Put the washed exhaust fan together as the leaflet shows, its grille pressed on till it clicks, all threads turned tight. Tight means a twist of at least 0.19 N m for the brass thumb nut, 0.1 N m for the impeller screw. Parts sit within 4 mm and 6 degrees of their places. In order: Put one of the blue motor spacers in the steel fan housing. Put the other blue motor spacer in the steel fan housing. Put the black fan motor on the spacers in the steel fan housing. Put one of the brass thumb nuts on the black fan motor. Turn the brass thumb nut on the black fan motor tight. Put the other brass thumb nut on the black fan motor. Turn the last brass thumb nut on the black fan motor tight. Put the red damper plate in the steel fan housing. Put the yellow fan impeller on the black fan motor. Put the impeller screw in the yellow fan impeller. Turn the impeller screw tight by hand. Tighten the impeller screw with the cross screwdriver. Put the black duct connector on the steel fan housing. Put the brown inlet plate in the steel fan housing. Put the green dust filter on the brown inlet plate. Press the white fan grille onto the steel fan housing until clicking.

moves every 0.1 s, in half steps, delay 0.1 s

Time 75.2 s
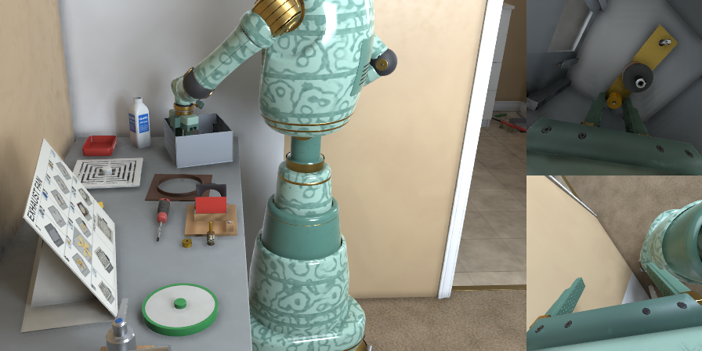C525 R558703762534594510470521407110e603621739 L434699727494600498568503427031e457621662

hold
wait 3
L502500500496544500500
L502500500494590500500e488488501
L502500500494606498500
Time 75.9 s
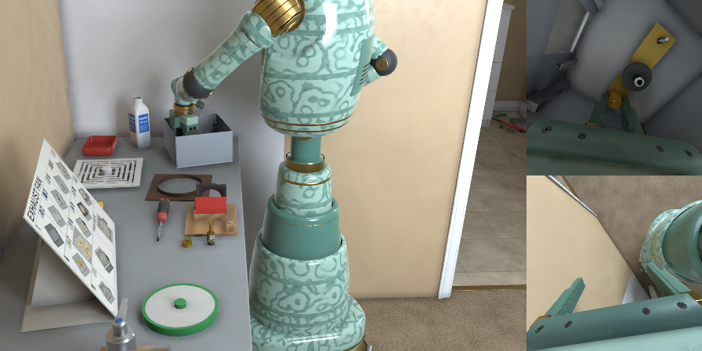C525 R558703762534594510470521407110e603621739 L434699727493600498559502419024e457620662

L502500500492608496500
L502500500492608498500
L502498500492608498500
L502498500492608498500
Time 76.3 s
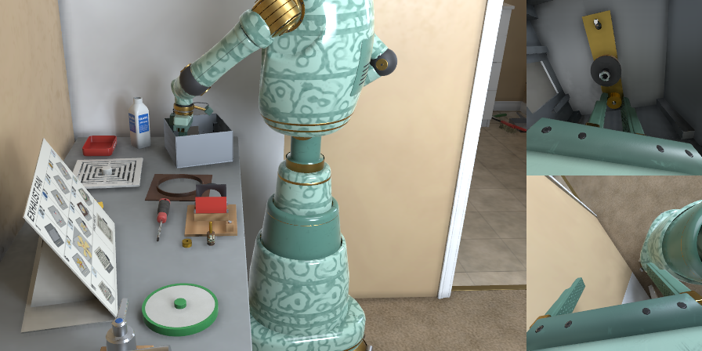C525 R558703762534594510470521407110e603621739 L434699727493600498484497401024e454618662

L502498502492608498500
L502498502492610500500e490486506
L502498502492610500500
L502498502492608498500
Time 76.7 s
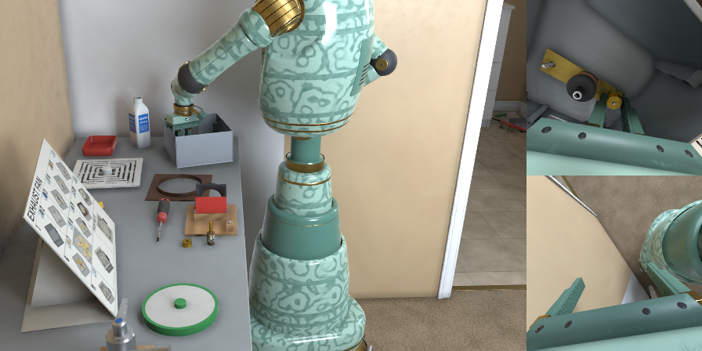C525 R558703762534594510470521407110e603621739 L434699727493600498412493452024e452616663

L502498502492608498500
L502498502494608498500
L502498502494610498500
L504498502494608498500
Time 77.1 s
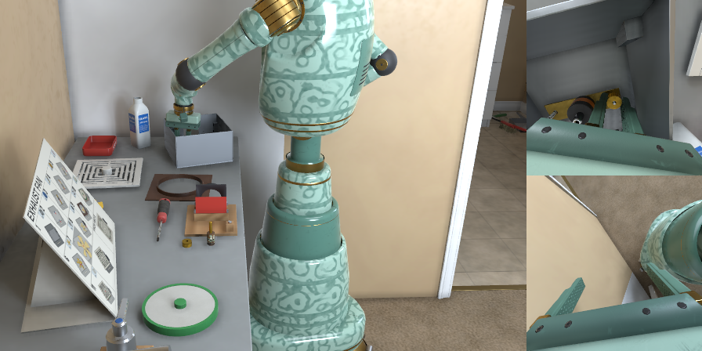C525 R558703762534594510470521407110e603621739 L434699727494600497402494521024e452615663

L504498502494608498500
L504498502494608498500e492490504
L504498502494608498500
L504498502494608498500
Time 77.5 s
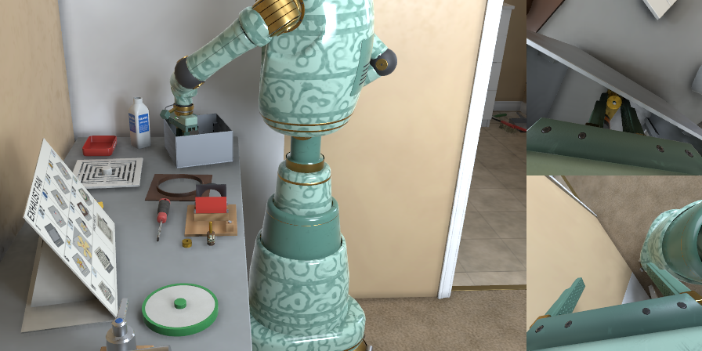C525 R558703762534594510470521407110e603621739 L434699727493600498447499585024e451613664

L504498500492608498500
L504498500492608498500
L502498500494608498500
L500498500494608498500
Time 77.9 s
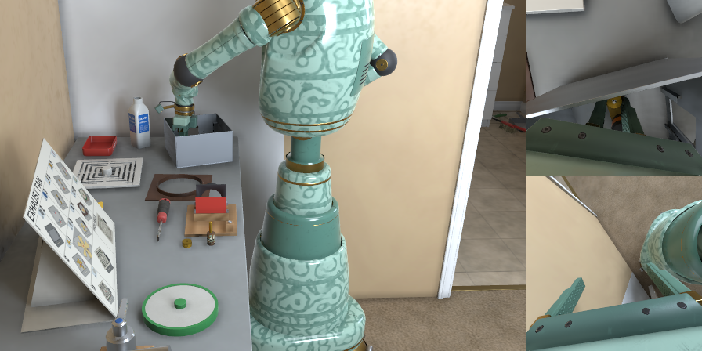C525 R558703762534594510470521407110e603621739 L434699727493600497524504597024e450612664

L500498502492608498500e496490506
L500498502492610498500
L502498502494602500508
L502498502496562500500
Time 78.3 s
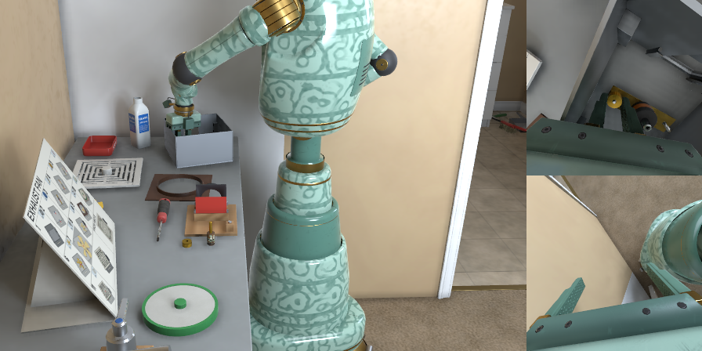C525 R558703762534594510470521407110e603621739 L434699727494600497587507550024e449611665

L500498500498522500500
hold
L500500500500492500500
L500500500502454502500
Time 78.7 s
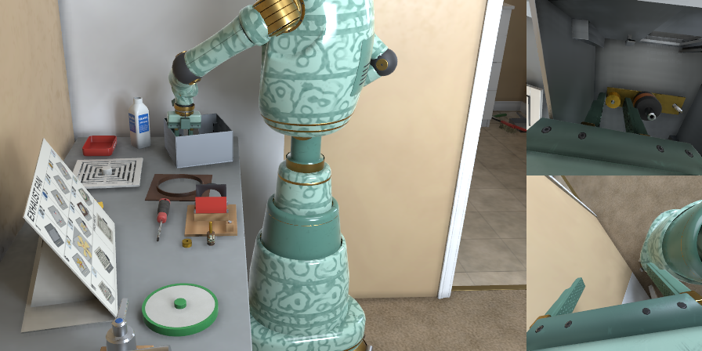C525 R558703762534594510470521407110e603621739 L434699727494600498597507523032e449611665

L500498500506416502500
L500498498506396502500e500500498
L500500498506392502500
L500500500508392502500
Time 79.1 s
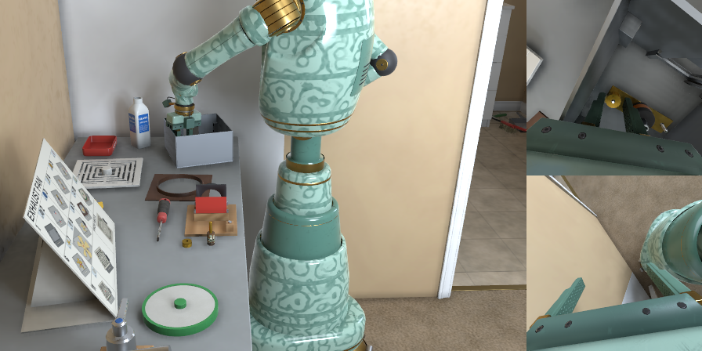C525 R558703762534594510470521407110e603621739 L434699727493600497565506576032e450611665

L500500500508392502500
L500498500506392502500
L500500500506392502500e502502502
L500500500506392502500
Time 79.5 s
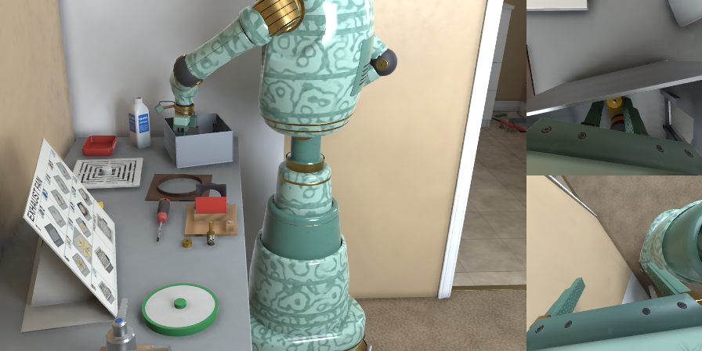C525 R558703762534594510470521407110e603621739 L434699727493600498501502600032e450613664

L500498500508392502500
L502500500508394502500
L500500500506392502500
L500498502506392500500e502502502
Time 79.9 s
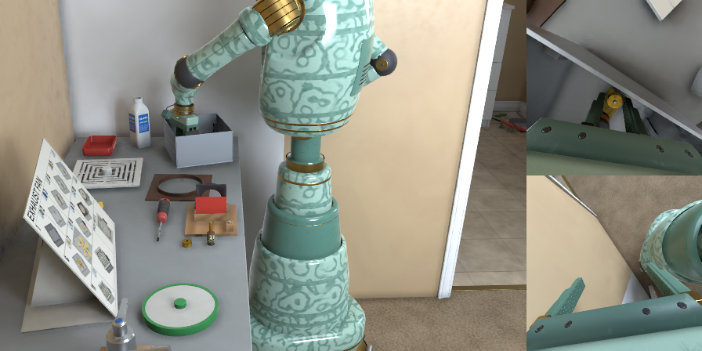C525 R558703762534594510470521407110e603621739 L434699727493600498429497570032e451614663

L500500500508392502500
L500500500508392502500
L500500500506392502500
L500498500506392502500
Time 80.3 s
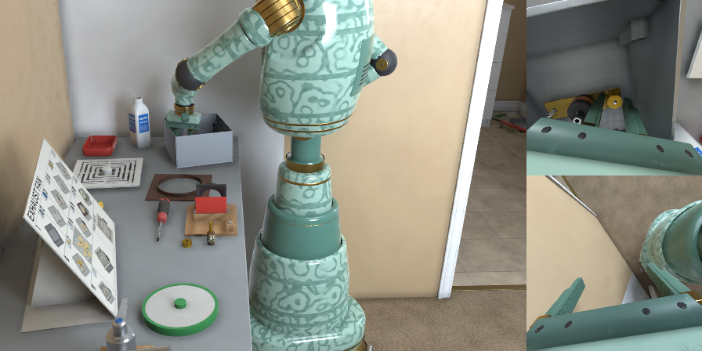C525 R558703762534594510470521407110e603621739 L434699727493600498400493497032e452615663

L500498500508392502500e504504498
L500500498508392502500
L500500500508392502500
L502500500508392500500
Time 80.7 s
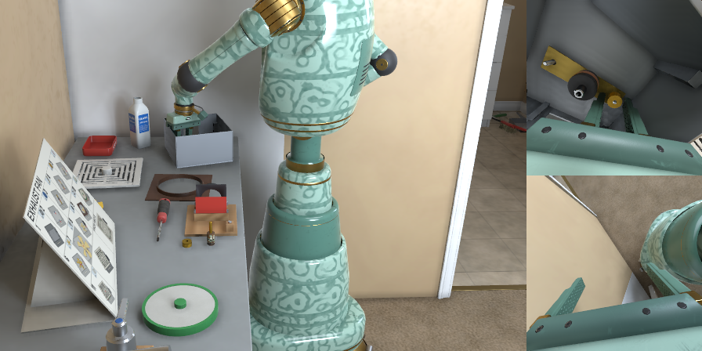C525 R558703762534594510470521407110e603621739 L434699727493600498441494420032e454617663

L500498500508392502500
L500500500506390502500e504506500
L500500500506392502500
L500498500508392502500
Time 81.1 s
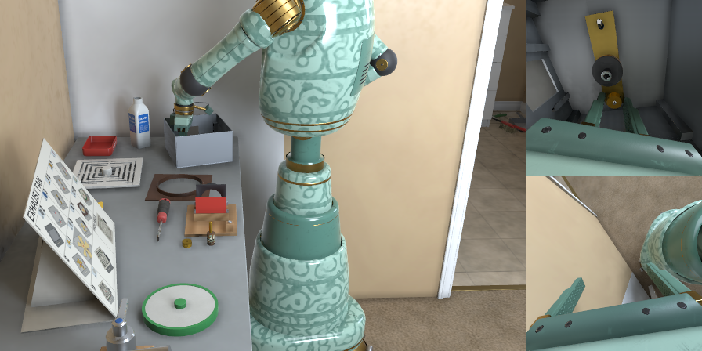C525 R558703762534594510470521407110e603621739 L434699727493600498517499401032e455619663

L500498500508400502500
L500500498504436500500
L500500500
hold
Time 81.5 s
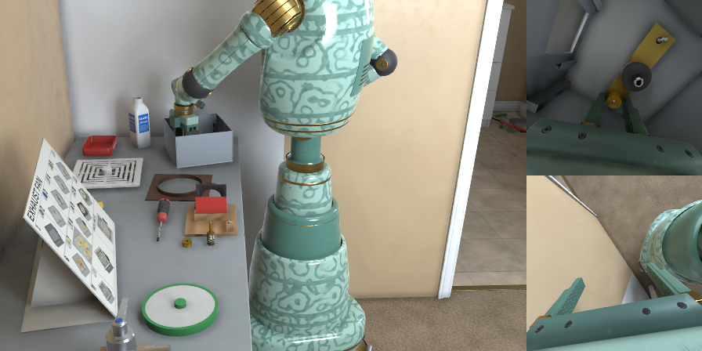C525 R558703762534594510470521407110e603621739 L434699727494600498567503426032e456621662

L500500500500500500489
hold
hold
hold
L500500500498544500500
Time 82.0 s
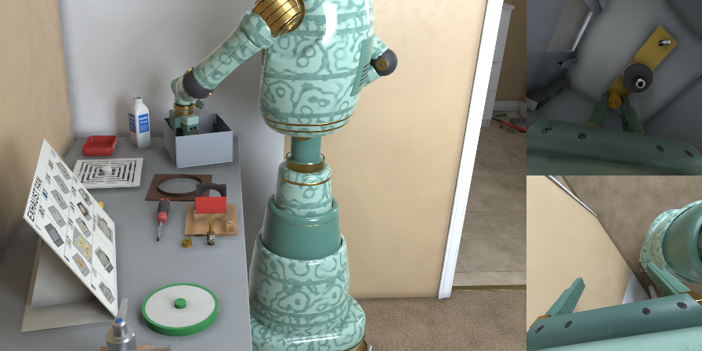C525 R558703762534594510470521407110e603621739 L434699727494600498568502427024e457621662

L500500500494590500500e488488501
L500500500492608498500
L500498500492608498500
L500498500492608498500
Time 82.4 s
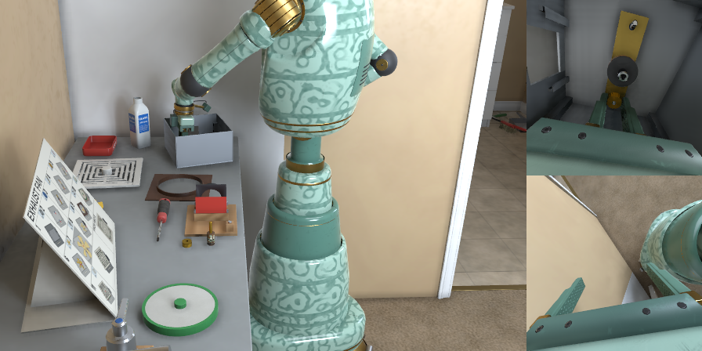C525 R558703762534594510470521407110e603621739 L434699727493600498523499403024e455619662

L500498500492608498500
L500498500494608498500
L500498502494610500500e492486502
L502498502492610500500
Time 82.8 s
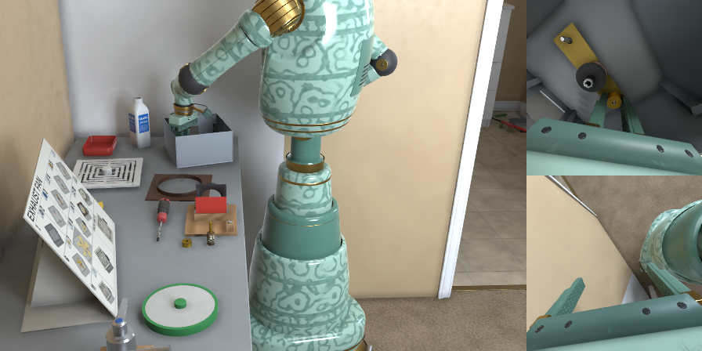C525 R558703762534594510470521407110e603621739 L434699727494600498446495416024e453617662

L502498502492608500500
L502498502492608498500
L502498502494608498500
L502498502494608498500
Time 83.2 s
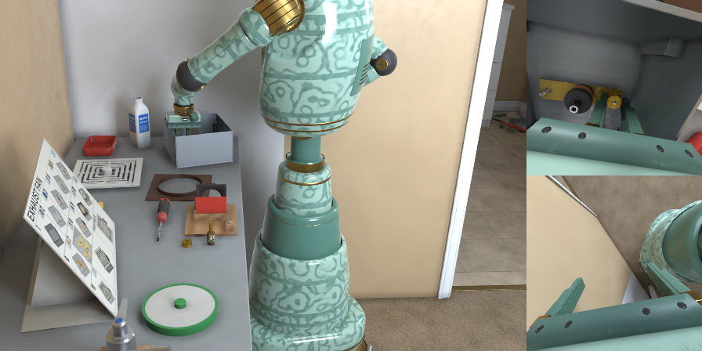C525 R558703762534594510470521407110e603621739 L434699727494600497402493481024e452615663

L502500502494608498500
L504500502494608498500e492490504
L504500502494608498500
L504500500494608498500
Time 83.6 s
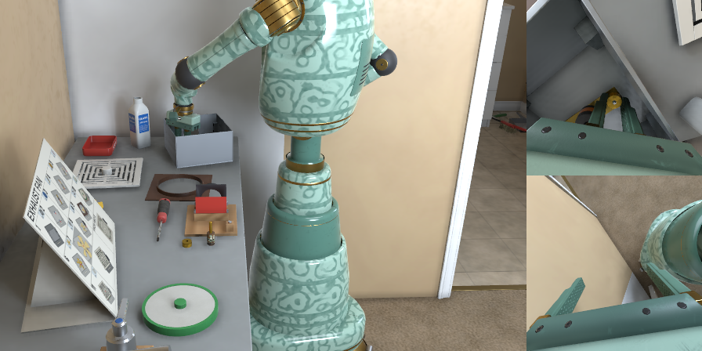C525 R558703762534594510470521407110e603621739 L434699727494600498424497565024e451613664

L504500500494608498500
L504500500492608498500
L504500500492610498500
L504500500494608498500
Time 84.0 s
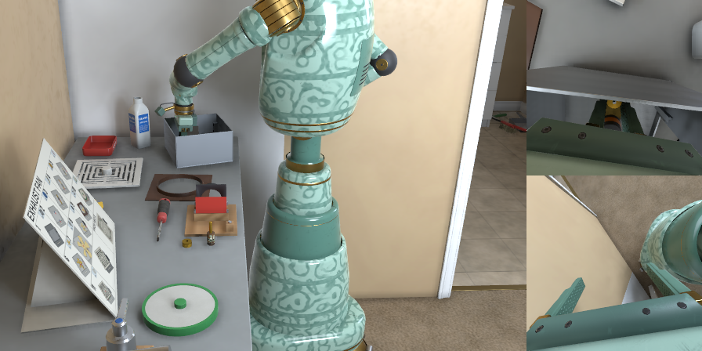C525 R558703762534594510470521407110e603621739 L434699727493600497494502600024e450612664

L504500500494608498500e494492502
L504500500492608498500
L504500500492608498500
L504500500492608498500
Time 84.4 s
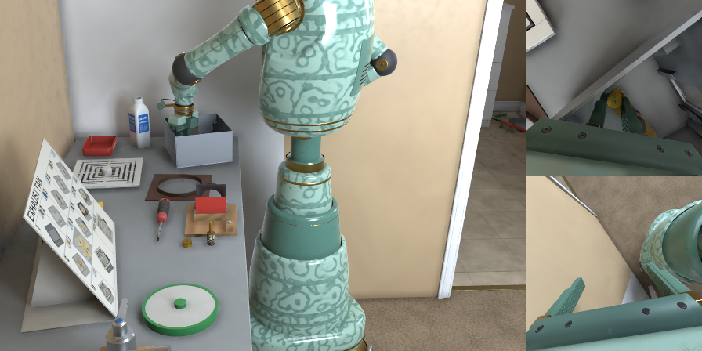C525 R558703762534594510470521407110e603621739 L434699727493600498560506580024e449611665

L504500500494602498508
L504500500496564498500
hold
hold
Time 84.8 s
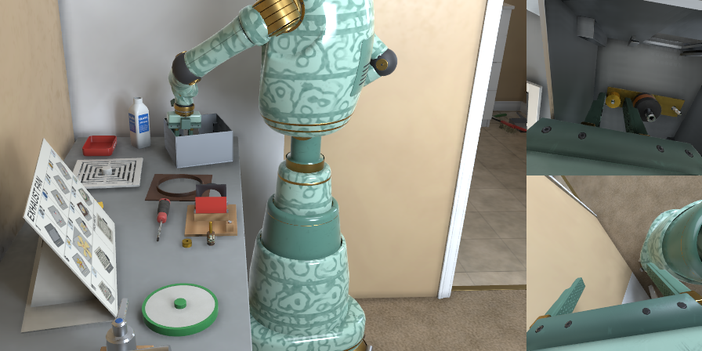C525 R558703762534594510470521407110e603621739 L434699727494600498597507525032e449611665

L500498500500492500500
L500498500502456502500
L500500500506416502500e500500500
L500500500506396502500
